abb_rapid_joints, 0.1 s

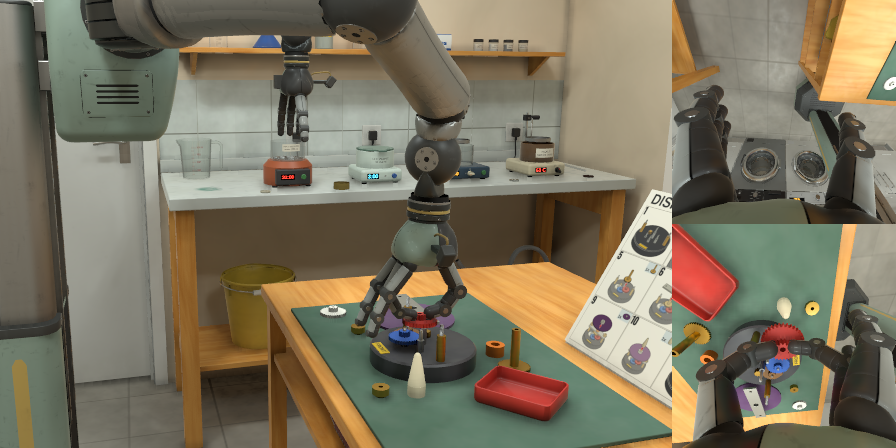R joints 93 56 -117 110 -69 -4 -37, 445 -313 965, -5 -1 -100, -100 1 5, 10, tips 0 -16 128, 23 78 145, 0 12 130, -23 79 145. L joints -21 129 8 116 -58 25 -137, 440 429 1166, 0 0 -100, 0 -100 0, 126, tips 0 76 145, 23 -74 147, 0 -74 147, -23 -74 147. Torso joints 877. Base. Camera 59 -1200 1320, 28 94 -22, 96 -28 1
T_ROB_R: MoveAbsJ [93.3,55.7,-116.8,109.6,-68.6,-4.0,-36.8], vmax, fine, tool0;
T_ROB_R: g_MoveTo 9.5;
T_ROB_R: Set_thumb [0.0,-15.7,128.2];
T_ROB_R: Set_index [23.0,77.9,145.1];
T_ROB_R: Set_middle [0.0,11.5,130.2];
T_ROB_R: Set_ring [-23.0,79.3,144.9];
T_ROB_L: MoveAbsJ [-20.6,129.1,8.5,115.8,-58.3,25.3,-136.6], vmax, fine, tool0;
T_ROB_L: g_MoveTo 126.1;
T_ROB_L: Set_thumb [0.0,75.7,144.9];
T_ROB_L: Set_index [23.0,-74.1,146.5];
T_ROB_L: Set_middle [0.0,-74.1,146.5];
T_ROB_L: Set_ring [-23.0,-74.1,146.5];
Set_torso [877.5];
Set_base [0.0,0.0,0.0];

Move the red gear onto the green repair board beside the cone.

T_ROB_R: MoveAbsJ [92.0,61.2,-118.2,109.6,-67.0,-5.7,-42.6], vmax, fine, tool0;
T_ROB_R: g_MoveTo 0.0;
T_ROB_R: Set_thumb [0.0,-10.6,125.9];
T_ROB_R: Set_index [23.0,77.4,144.6];
T_ROB_R: Set_middle [0.0,2.5,125.2];
T_ROB_R: Set_ring [-23.0,78.9,145.1];
T_ROB_L: MoveAbsJ [-20.7,129.2,8.5,115.7,-58.3,25.3,-136.6], vmax, fine, tool0;
